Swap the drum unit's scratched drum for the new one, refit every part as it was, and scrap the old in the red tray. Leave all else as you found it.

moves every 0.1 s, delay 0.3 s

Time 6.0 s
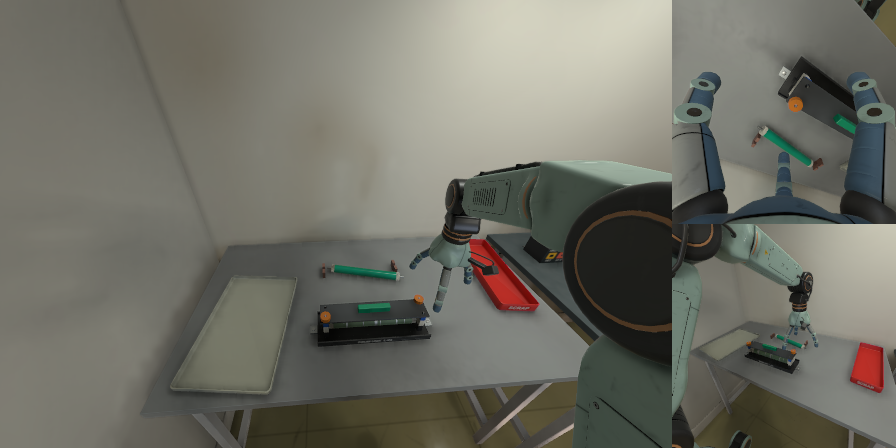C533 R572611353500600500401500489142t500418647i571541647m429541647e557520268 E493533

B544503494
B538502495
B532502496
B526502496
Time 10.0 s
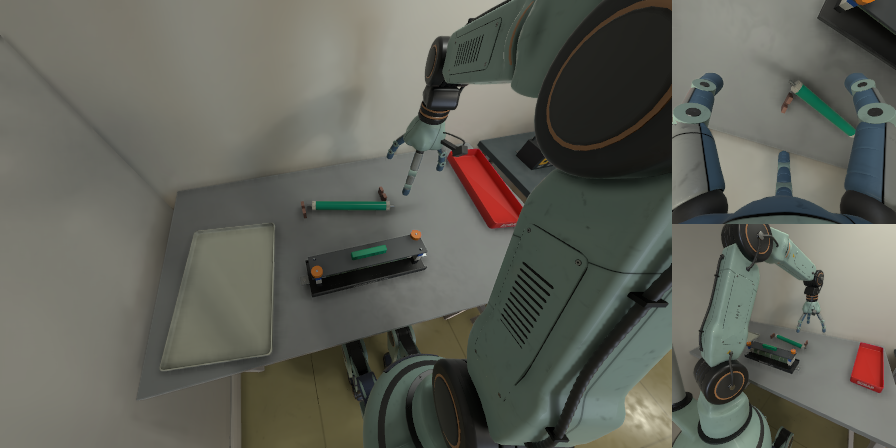C556 R555602365501600500400501492137t500424647i566538647m434538647e551511283 E486556

R501498487500537500500t500505500i491494500m509494500
R500499487500536500500t500506500i490494500m510494500
R500499488499536501500t500507500i490494500m510494500
R500498488500537501500t500508500i490494500m510495500
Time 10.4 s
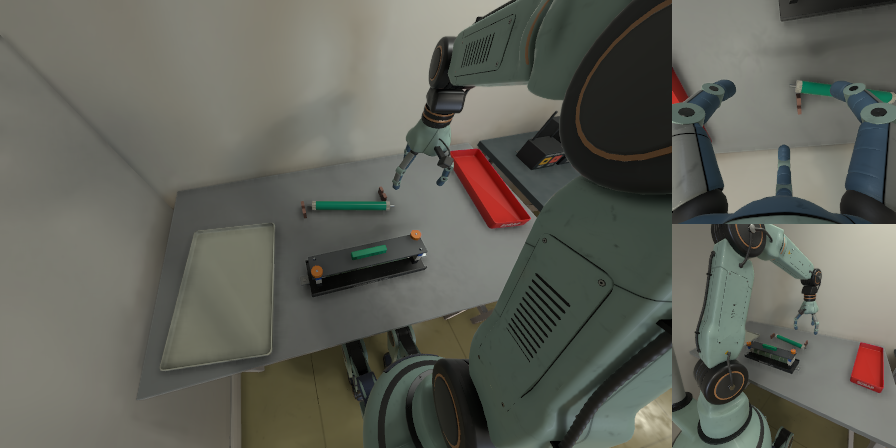C556 R555601359501600500411501546112t500435647i554532647m446532647e550509278 E486556

R500499487500538500500t500508500i490494499m510494499
R500499487499537500500t500508500i490494495m510494495
R500499487499537500500t500508500i490494491m510494491
R501499487500538500500t500508500i489494487m511494487
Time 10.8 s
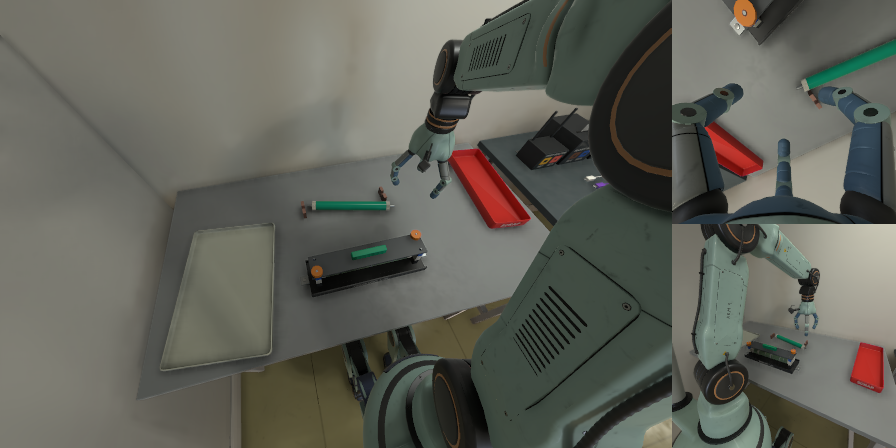C556 R555601354500600500449500586089t500443647i543525647m457525647e550507273 E486556

R500499487500537500500t500511495i490495490m510494490
R500500487500537500500t500512491i491495494m509495494
R500500487500537500500t500512489i497498498m503498498
R500500487500537501500t500513490i496498499m504498499
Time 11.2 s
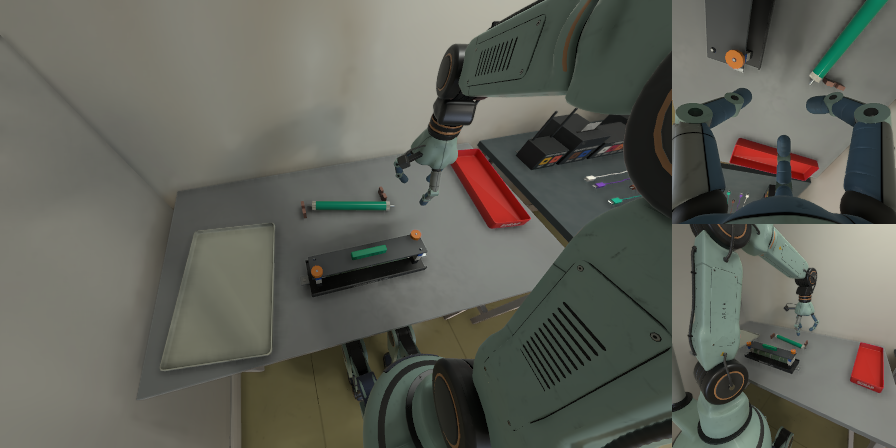C556 R555600348500600500503500600061t500453647i529517636m471517636e550505268 E486556

R501500487500537501500t500510494m502499500
R501500487499537500500t500507497i498499500m502499500
R500500487499537500500t500501502i497498499m503498499
R500500487500537500500t500503500i487492493m513492493
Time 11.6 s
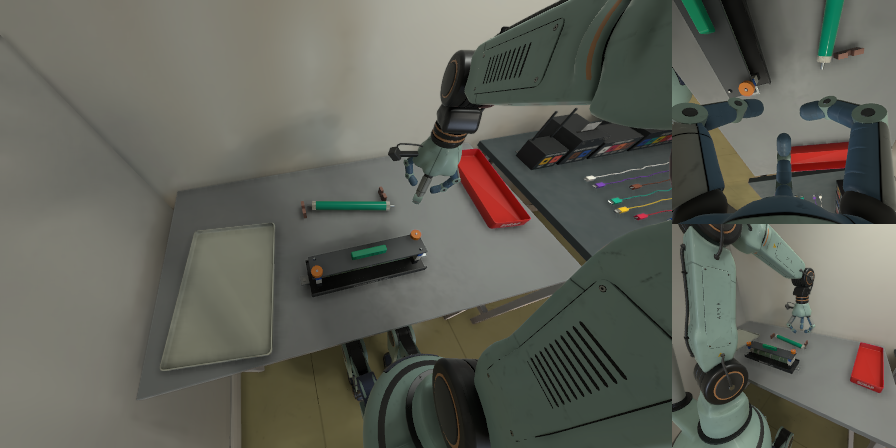C556 R555600342500600500556500583041t500469634i523514632m477513632e550504262 E486556

R500500487500537500500t500498499i500500501m500500501
R500501487500537500500t500502498m497502501
R500501488500537500500m494504503
R500501487499537500500i503502501m497502501
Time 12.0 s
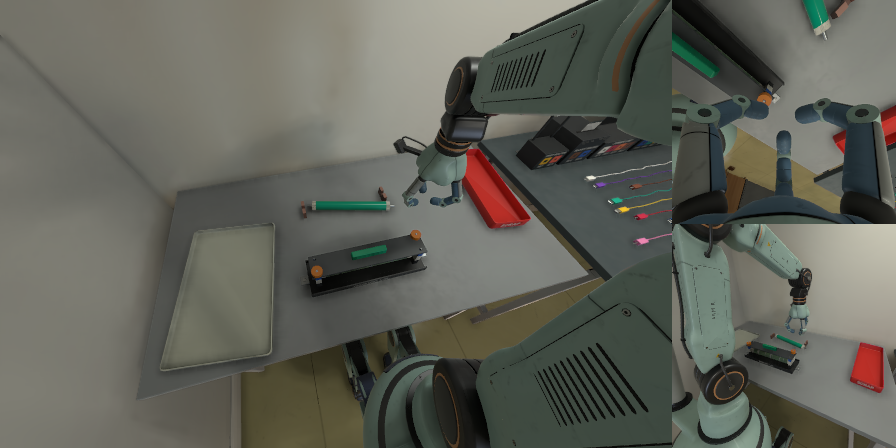C556 R555600336500600500592500540027t500474634i516509629m484509630e549503257 E486556

R500502487499537501500
R500503488500537501500
R501504490500534500500
R501503494499521500500
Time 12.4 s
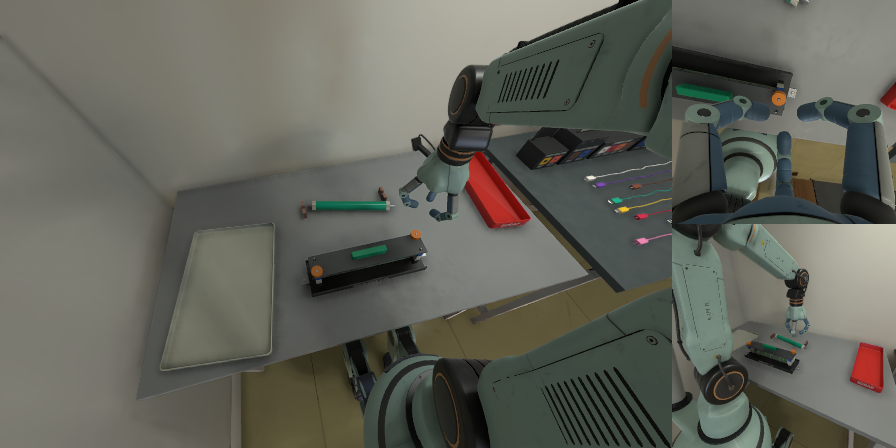C556 R555601331500600500599500485034t500475632i521512633m479512632e549502252 E486556

hold
hold
hold
R500510499
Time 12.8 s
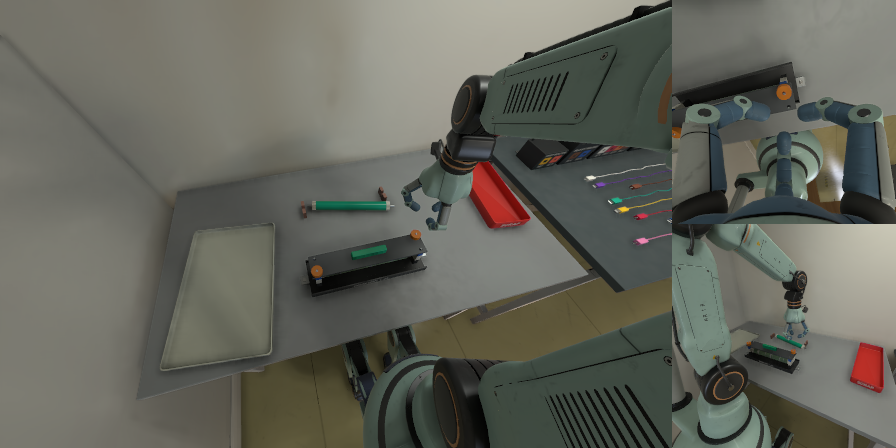C556 R555602327499600500586500448034t500475632i521513633m479512632e549502249 E486556

R500521498
R500532497500500499500
R500538497
R500534498501500500500
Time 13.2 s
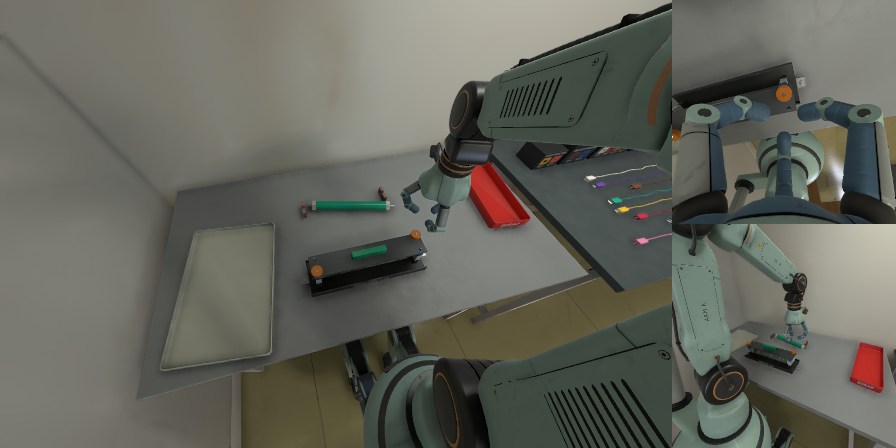C556 R555605327499600499586500448034t500475632i521513633m479512632e549502250 E486556

R500526500
R500520500
R500514500
R500507500
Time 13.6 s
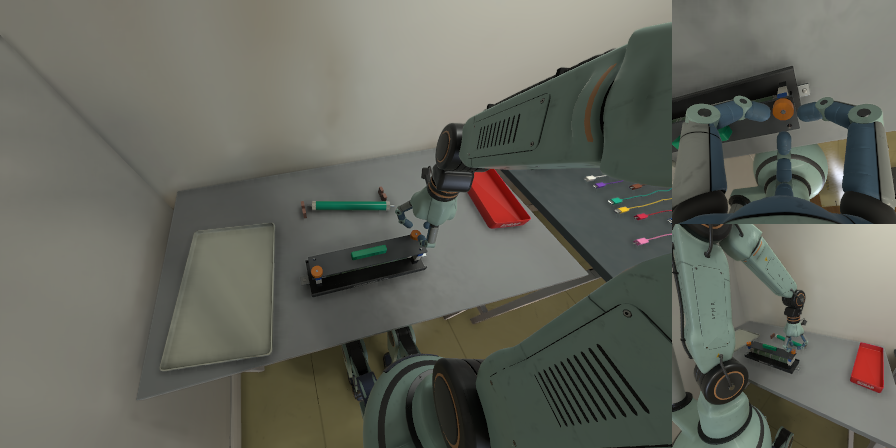C556 R556619326500600500586500448034t500475632i521513633m479512632e549503257 E486556

hold
hold
hold
R500500500t500506500i496497500m504498500
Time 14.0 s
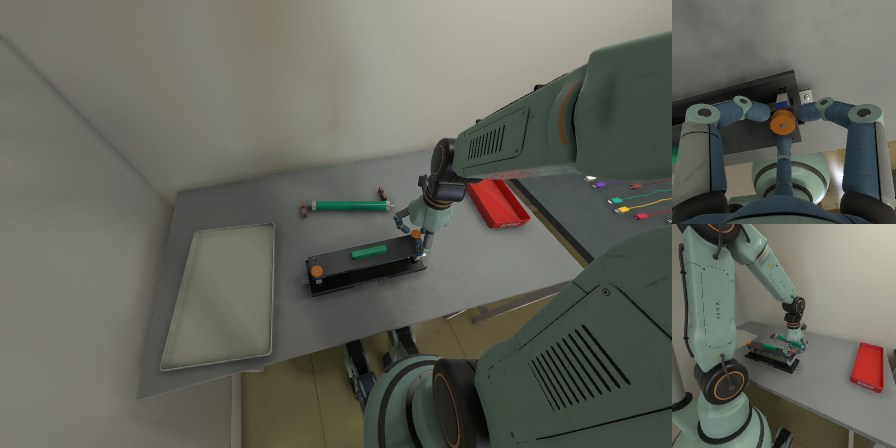C556 R555625326500600500586500448034t500475632i521513633m479512632e550504261 E486556

R499501500500499500500
R499501500500498500500i496497500m504498500
R500500500500496500500t500503500i496498500m504497500
R500500499500489500500t500501498i495497497m504497497
R500500500500482500500t500508494i487493490m513492490
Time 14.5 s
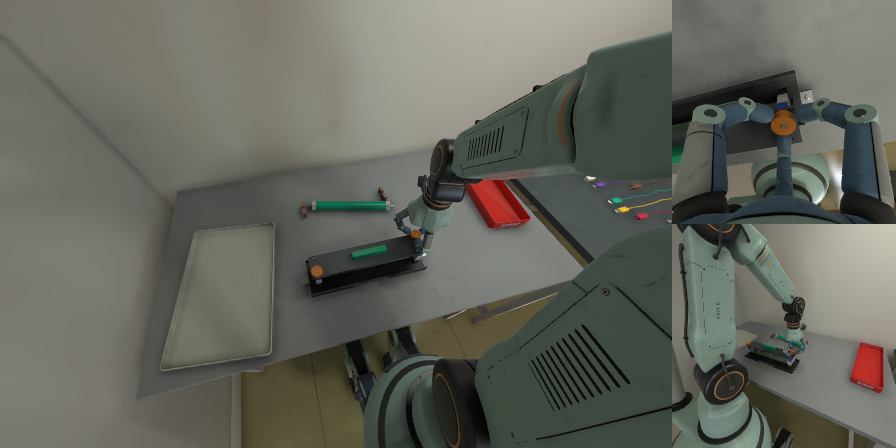C556 R555625326500600500586500449026t500480632i518510633m482511632e550504262 E486556

R500500500500479500500t500514490i481489484m519490484
R500499500500477500500t500512493i483490487m517492488
R500499500500475500500t500510494i485490489m516494489
R500499500500473500500i486490489m515494490
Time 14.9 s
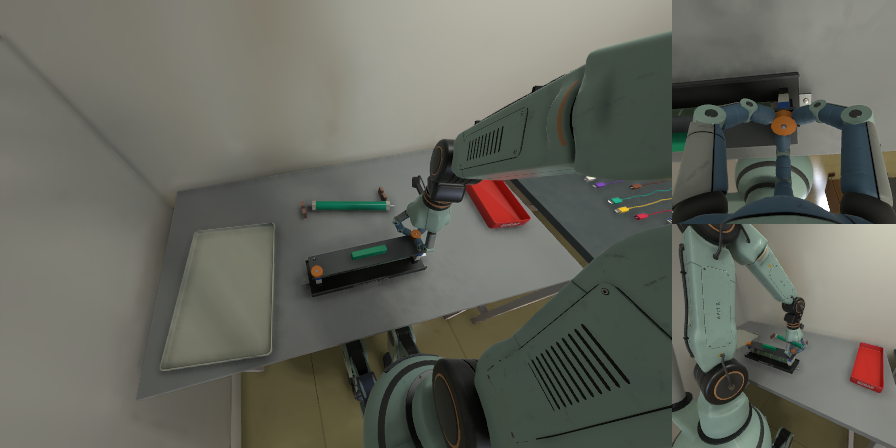C556 R555625326500600500594500467021t500481631i515509631m483508631e550504262 E486556

R500498500500471500500t500509495i487491490m515495491
R500499500500468500500t500508495i488491491m514495492
R500499500500464500500m514496492
R500499500500460500500t500507495i489491491m513496492
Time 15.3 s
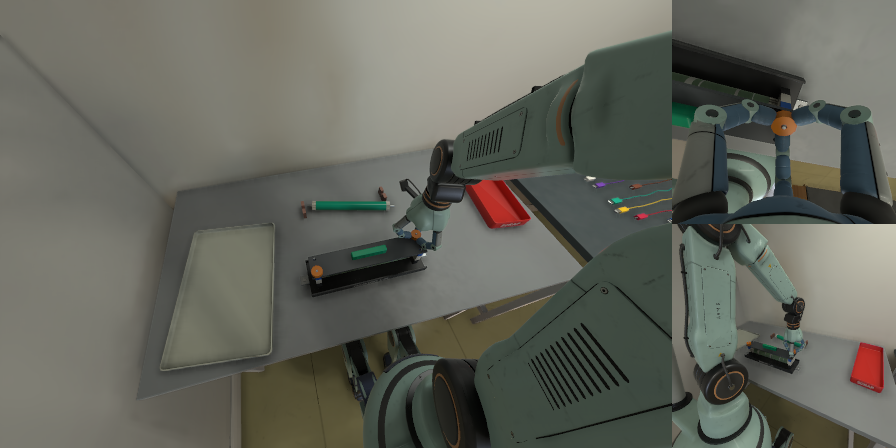C556 R555625326500600500600500505020t500482631i515509631m484507631e550504262 E486556

R500499500501455500500t500507496i489492492
R500499500501452500500t500508495i487491490m514495491
R500499500500450499500t500510494i486490489m516494490
R500499500500450499500t500511493i484489487m517493488
